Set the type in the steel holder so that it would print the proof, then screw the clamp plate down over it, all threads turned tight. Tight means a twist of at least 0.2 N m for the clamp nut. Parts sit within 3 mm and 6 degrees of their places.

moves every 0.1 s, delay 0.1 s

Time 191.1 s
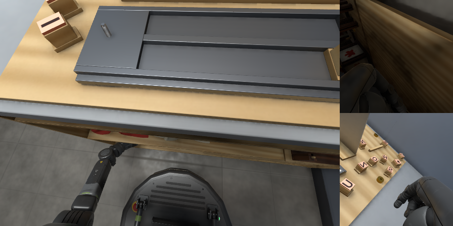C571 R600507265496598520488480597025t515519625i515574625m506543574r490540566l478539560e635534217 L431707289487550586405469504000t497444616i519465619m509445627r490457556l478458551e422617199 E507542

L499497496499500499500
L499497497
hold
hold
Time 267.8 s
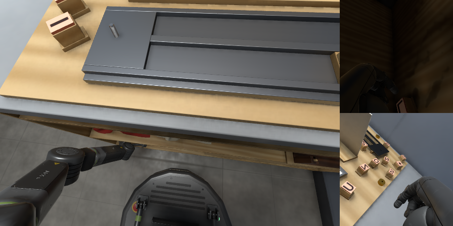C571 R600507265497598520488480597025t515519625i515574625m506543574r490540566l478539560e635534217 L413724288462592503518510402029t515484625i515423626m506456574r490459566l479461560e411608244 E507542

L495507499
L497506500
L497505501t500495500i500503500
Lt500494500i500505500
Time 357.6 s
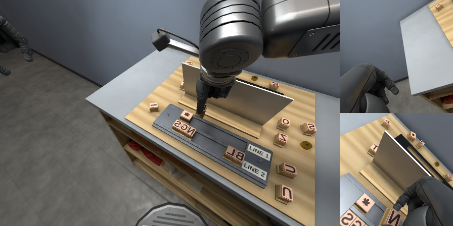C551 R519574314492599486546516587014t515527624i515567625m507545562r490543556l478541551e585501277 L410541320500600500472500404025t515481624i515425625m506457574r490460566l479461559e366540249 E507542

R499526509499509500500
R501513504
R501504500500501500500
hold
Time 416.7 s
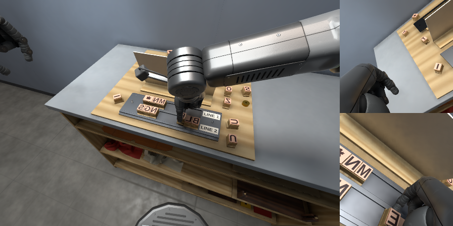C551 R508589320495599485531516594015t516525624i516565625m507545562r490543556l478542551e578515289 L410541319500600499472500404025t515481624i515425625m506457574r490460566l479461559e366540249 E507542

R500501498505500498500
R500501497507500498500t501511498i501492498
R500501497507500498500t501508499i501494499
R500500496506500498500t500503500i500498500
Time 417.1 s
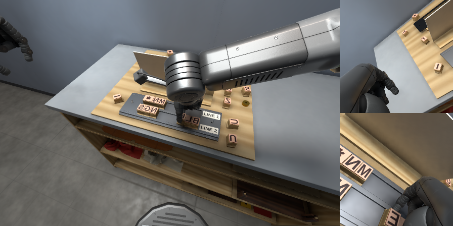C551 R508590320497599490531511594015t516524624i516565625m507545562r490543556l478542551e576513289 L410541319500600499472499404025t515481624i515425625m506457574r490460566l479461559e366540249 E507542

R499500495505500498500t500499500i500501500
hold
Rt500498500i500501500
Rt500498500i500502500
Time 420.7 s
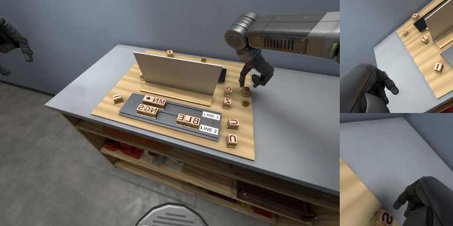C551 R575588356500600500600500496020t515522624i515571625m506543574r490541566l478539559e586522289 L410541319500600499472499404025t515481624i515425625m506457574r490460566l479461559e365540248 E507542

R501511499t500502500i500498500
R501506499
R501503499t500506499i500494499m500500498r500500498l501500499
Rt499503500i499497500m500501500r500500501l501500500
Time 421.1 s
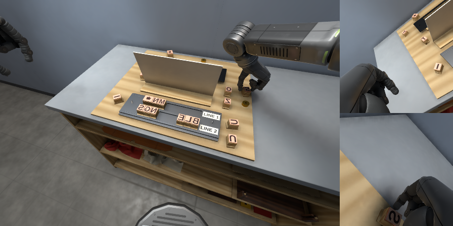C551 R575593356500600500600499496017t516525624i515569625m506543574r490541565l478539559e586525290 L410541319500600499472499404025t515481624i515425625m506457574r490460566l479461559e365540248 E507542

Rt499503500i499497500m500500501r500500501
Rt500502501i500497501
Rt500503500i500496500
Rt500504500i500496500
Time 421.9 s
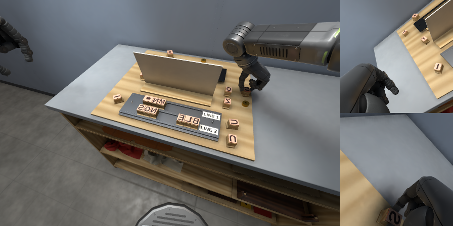C551 R575593356500600500600500496010t515529624i515564625m506543573r490540565l479539558e586525290 L410541319500600499472499404025t515481624i515425625m506457574r490460566l479461559e365540248 E507542

Ri502489497m500500497r500500497
Rt501511497m500500497r500500497l501501497
Rm500500497r500500497
R501498499
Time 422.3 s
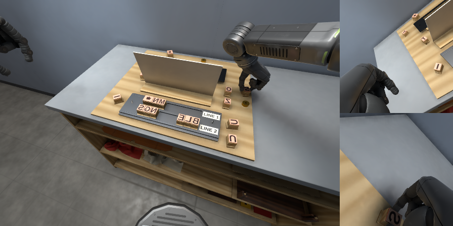C551 R575593356500600500600499496009t515529624i516563625m506543569r490540561l479540555e586525290 L410541319500600499472499404025t515481624i515425625m506457574r490460566l479461559e365540248 E507542

R501495499m500500497r500501497l500500498
R501488499e497492497
R501481498m500500497r500501497l500500498
R500475498500496500500
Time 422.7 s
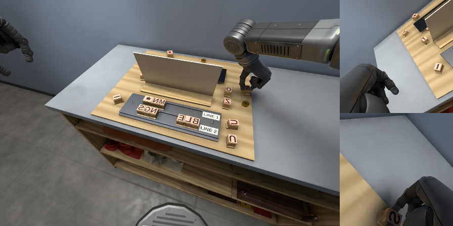C551 R575589357500600500600500496009t515529624i516563625m506544566r490541558l479540552e586523289 L410541320500600499472499404025t515481624i515425625m506457574r490460566l479461559e365541248 E507542

R500475497500492500500m500501498r500501498l500501499
R499478493500485501500
R497483488500478501500
R496487484500474500500e523484478
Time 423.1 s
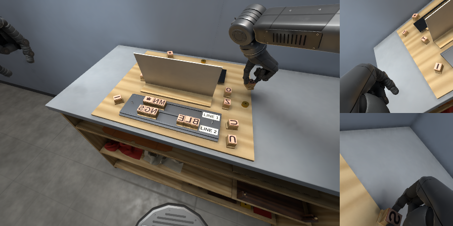C551 R574582355500600500599500512010t515529624i516563625m506544564r490542556l478541551e589519286 L410542320500600499472499404025t515481624i515425625m506457574r490460566l479461559e365541248 E507542

R495491481500474500500e522486478
R494494480500475500500
R493495480500475501500
R493497479500475501500
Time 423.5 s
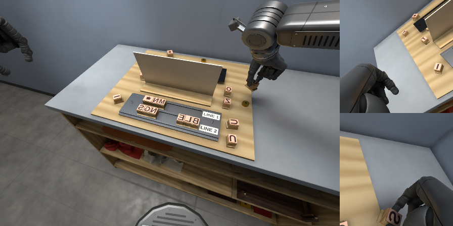C551 R572578347500600500588500547010t515529624i516563625m506545564r490542556l478541551e598513277 L410541319500600500472500404025t515481624i515425625m506457574r490460566l479461559e365540248 E507542

R494498479500474500500
R494499479500474500500e523501477
R494499480500475500500e522502477
R494500480500475501500e522505477
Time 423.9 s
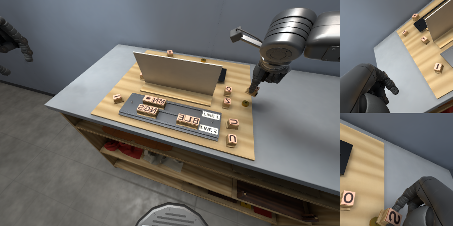C551 R568577338500600500562500578010t515529624i516563625m506545564r490542556l478541551e611513266 L410541319500600499472499404025t515481624i515425625m506457574r490460566l479461559e365540248 E507542

R494500479500474501500e522508477
R494501479500474500500e522510477
R494502480500475500500t502511497m500501499r499501500l500501500e519511479
R494505482500476500500
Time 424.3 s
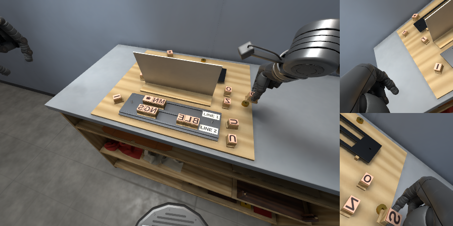C551 R566578331500600500533500594010t515529624i516563625m506545564r490542556l478541551e618516259 L410541320500600499472500404025t515481624i515425625m506457574r490460566l479461559e365540249 E507542

R495507484500478501500
R497510490500484501500
R500511495500491501500
R501508498500496500500
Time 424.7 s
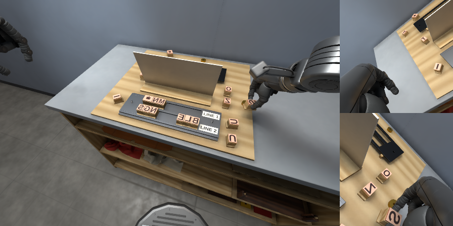C551 R564582326500600500506500600010t516529624i516563625m507545563r489543556l478542551e625522252 L410541319500600499472500404025t515481624i515425625m506457574r490460566l479461559e365540249 E507542

hold
hold
hold
R500507500
R500515500500501500500
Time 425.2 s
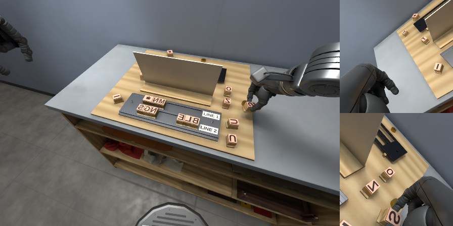C551 R564583326500600500504500600010t516529624i516563625m507545563r489543556l478542551e625522252 L410541319500600499472500404025t515481624i515425625m506457574r490460566l479461559e365540249 E507542

R501519500
R501518500e499504505
R501514499
R500509499
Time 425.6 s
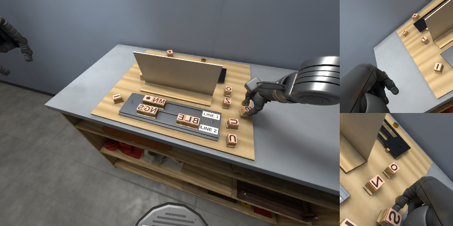C551 R564590326500600500505500600010t516529624i516563625m507545563r489543556l478542551e625525254 L410541320500600499472499404025t515481624i515425625m506457574r490460566l479461559e365540249 E507542

R500505499
Rt501508498i501492498
Rt500503499i500497499
R501500499t500499500i500501500
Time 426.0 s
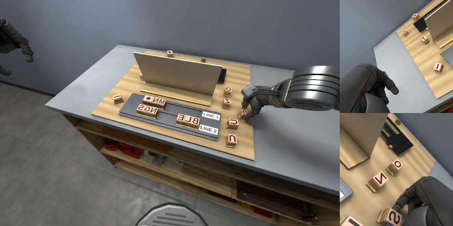C551 R564593326500600500505500600010t516529624i516564625m507545563r489543556l478542551e625526255 L410541320500600499472499404025t515481624i515425625m506457574r490460566l479461559e365541249 E507542

Rt500499500i500501500
Rt500498500i500502500
Rt500498500i500502500
Rt500495500i500506500m500499502r500499501l500499501
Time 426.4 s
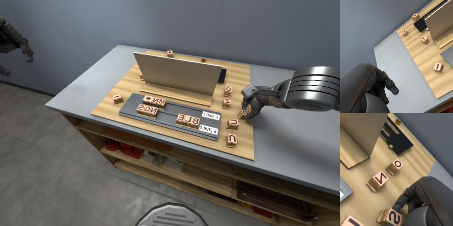C551 R564593326500600500505500600013t516527624i515566625m507545563r489543556l478542551e625526255 L410541320500600499472499404025t515481624i515425625m506457574r490460566l479461559e365541249 E507542

Rm500499505r500498504l500500503
Rm500500506r500499503l500499504
Rm500500506r500499506l501497504
Rm500500505l501498504
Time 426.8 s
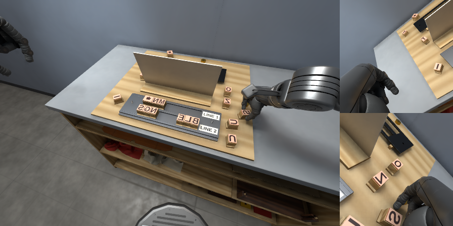C551 R564593326500600500505500600020t515523624i515571625m507545568r490541560l478541555e625526255 L410541320500600499472499404025t515481624i515425625m506457574r490460566l479461559e365541249 E507542

Rm500499504r500499505l501499503
Rm500499503r500500502
Rr500500502l501500502
hold
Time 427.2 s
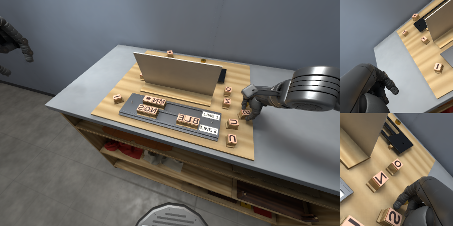C551 R564593326500600500505500600020t515522624i515572625m507543574r490540565l479539559e625526255 L410541320500600499472499404025t515481624i515425625m506457574r490460566l479461559e365541249 E507542

hold
R500489499
R500480499500502500500t500496501i500503500
R501477500500509500500
R501481500500517500500t500497500
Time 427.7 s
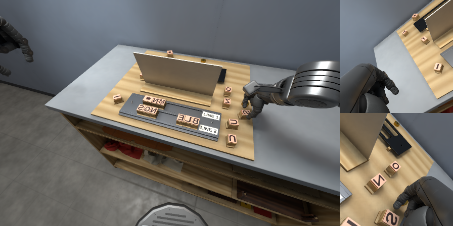C551 R564590326500600500506500600021t515522624i516572625m507543574r490540566l479539560e625525254 L410541320500600499472499404025t515481624i515425625m506457574r490460566l479461559e365541249 E507542

R500486499500526500500e483480514
R500488499500533500500e477477520
R500490499500536500500e473480524
R500491499500537500500e472482524
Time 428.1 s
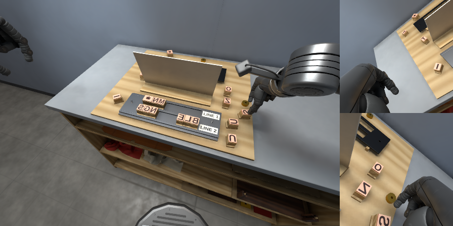C551 R564583326500600500545500589025t515519624i515575625m507543574r490540566l479539560e616515261 L410541320500600500472500404025t515481624i515425625m506457574r490460566l479461559e365540249 E507542

R500492498500537500500e470484524
R500491498500537500500e471486522
R499495496500537500500e472491522
R498500494499537500500e473494521
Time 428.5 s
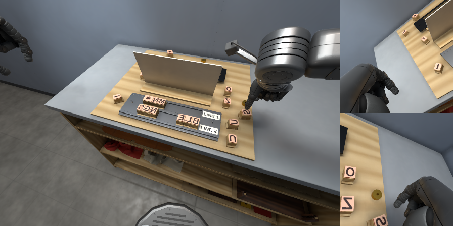C551 R564580325500600500580500560026t515519624i515575625m507543574r490540566l479539560e608511268 L410541320500600500472500404025t515481624i515425625m506457574r490460566l479461559e365540248 E507542

R499504495499535500500
R500505497500533500500
R501505498500526500500
R501504499500519500500
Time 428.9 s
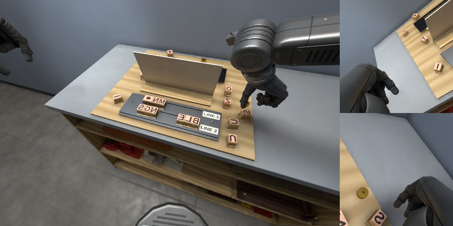C551 R563581324500600500599500513026t515519624i515575625m507543574r490540566l479539560e598510275 L410541319500600499472499404025t515481624i515425625m506457574r490460566l479461559e366540248 E507542

R501501499500510500500
hold
R501499499
hold
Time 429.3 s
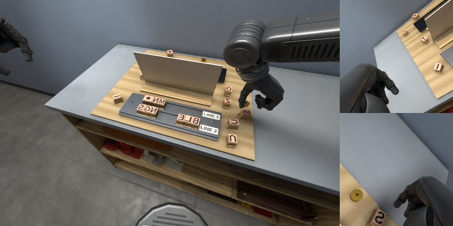C551 R563582324500600500600500495026t515519624i515575625m507543574r490540566l479539560e596511278 L410541319500600499472499404025t515481624i515425625m506457574r490460566l479461559e365540248 E507542

hold
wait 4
R503507501
R504515504
R503520505
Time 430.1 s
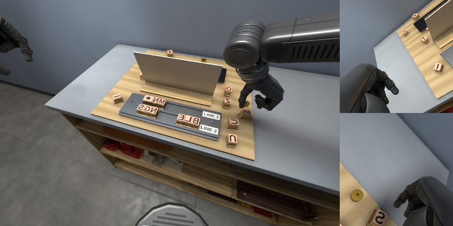C551 R563583324500600500600500495026t515519624i515575625m507543574r490540566l479539560e596512278 L410541319500600499472499404025t515481624i515425625m506457574r490460566l479461559e365540249 E507542

R502518504
R502515501
R501511499t500503500i500497500
R501507499t500504500
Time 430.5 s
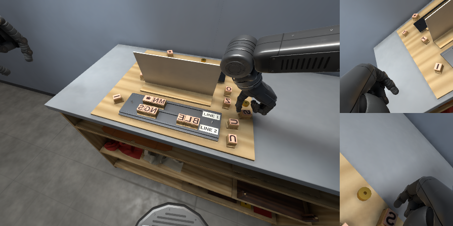C551 R564591326500600500600500495026t515519624i515575625m507543574r490540566l479539560e595516281 L410541319500600499472499404025t515481624i515425625m506457574r490460566l479461559e365540248 E507542

R501503499t500508499i500492499m500500498r500500498l500500498
R501501499t500504500i500496500m500500501r501500500l501500500
Rt500503500i500496500m500500501r500500501l500500501
Rt500499500i500497500r500500501l500500501
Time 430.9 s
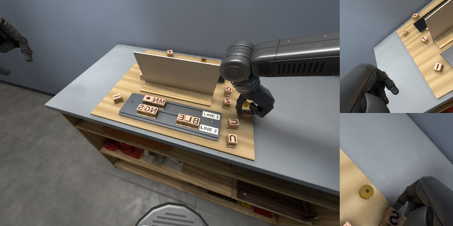C551 R564593326500600500600500495016t515525624i516569625m507543574r490540565l479539559e596517282 L410541319500600499472499404025t515481624i515425625m506457574r490460566l479461559e365540248 E507542

Rt500502499i500497499
Rt500507498i500494498m500500497r500500497l500500498
Rt501511498i501491498l501500497
Rm500500497r500500497
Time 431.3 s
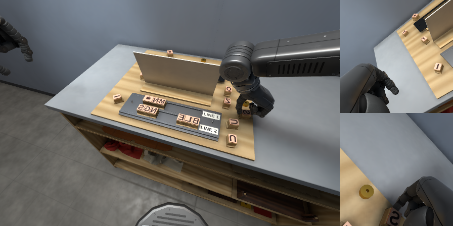C551 R564593326500600500600500495015t515525623i515567625m507543573r490540564l478539559e596517282 L410541319500600499472499404025t515481624i515425625m506457574r490460566l479461559e365540248 E507542

Ri501491498m500500497r500500497l501501497
R501497499t500510498i501489497m500500497r500500497e498496499
R501495499m500500497r500500497l500500498
R500488499m500500497r500500497l500500498
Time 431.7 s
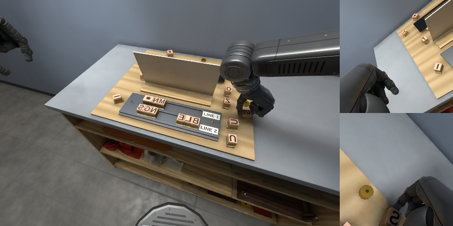C551 R564592326500600500600500495014t515526624i515567625m507543569r490540561l479540555e595516281 L410541319500600499472499404025t515481624i515425625m506457574r490460566l479461559e365540248 E507542

R499481499
R496474499500496500500t501510498i502490498m500500497r500501497l500501498
R489473499499492500500
R477477498498485501500
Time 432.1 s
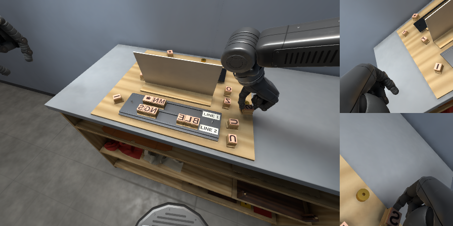C551 R563585326500600500600500499014t515526624i515567625m507544565r490541558l479540553e595513280 L410541319500600499472499404025t515481624i515425625m506457574r490460566l479461559e365540248 E507542

R466483497498479501500m500501498r500501499l500501499e484488502
R460487496498476502500e482489503
R459488495497476502500
R460490493497476502500r499501499
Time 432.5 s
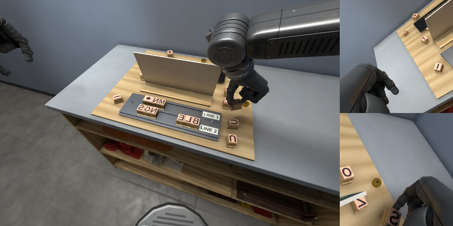C551 R546577324499600495595503532014t515526624i516567625m507545563r490542556l478541551e588508280 L410541319500600499472499404025t515481624i515425625m506457574r490460566l479461559e366540248 E507542

R461490492498477503500
R460492492498476503500
R459495493498476503500e483495504
R458498495498476504500
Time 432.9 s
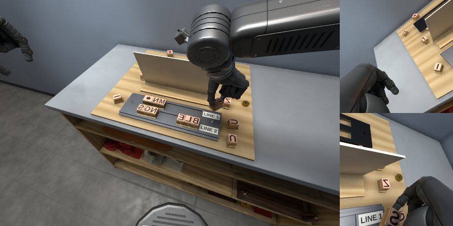C551 R532575322498600492581506558014t515526624i516567625m507545563r490542556l478541551e584506281 L410541319500600499472499404025t515481624i515425625m506457574r490460566l479461559e366540249 E507542

R458500497498476504500
R459503499498476504500
R460505501498476505500
R462507501498477505500
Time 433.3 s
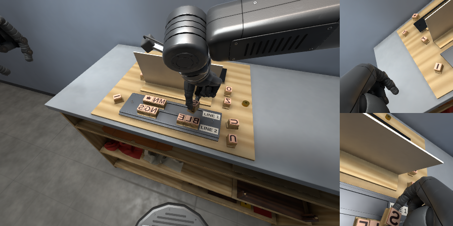C551 R514576321497599488556512582014t515526624i516567625m507545563r490542556l478541551e577507284 L410541319500600499472499404025t515481624i515425625m506457574r490460566l479461559e366540249 E507542

R465509501499479504500
R476512501500485504500e492510508
R488514500500491503500e496507505
R497509499500496501500
